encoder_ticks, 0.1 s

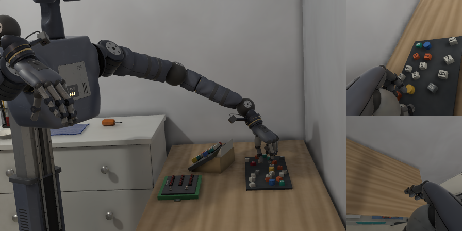R joints 37 100 -15 117 -88 72 -155, 435 -427 442, 0 0 -100, 100 0 0, 96, tips 15 -12 123, 21 106 124, 4 106 125, -13 107 122, -28 104 102. L joints 41 68 -68 52 129 -36 -63, 512 592 50, 0 0 -100, -96 29 0, 15, tips 15 -26 125, 16 -67 125, 6 -44 74, -10 -41 66, -21 -39 59. Torso joints 794. Base. Camera 1296 -1282 675, -53 83 -21, 85 52 -7
2465,3188,1877,3379,1051,2865,288,96,15,-12,123,21,106,124,4,106,125,-13,107,122,-28,104,102,2518,2824,1278,2638,3520,1634,1327,15,15,-26,125,16,-67,125,6,-44,74,-10,-41,66,-21,-39,59,794,0,0,2048

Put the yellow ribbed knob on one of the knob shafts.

2464,3187,1878,3379,1050,2865,288,96,15,-12,123,21,106,124,4,106,125,-13,107,122,-28,104,102,2536,2805,1275,2620,3502,1628,1339,15,15,-26,125,15,-67,125,6,-44,74,-10,-41,66,-21,-39,60,794,0,0,2048
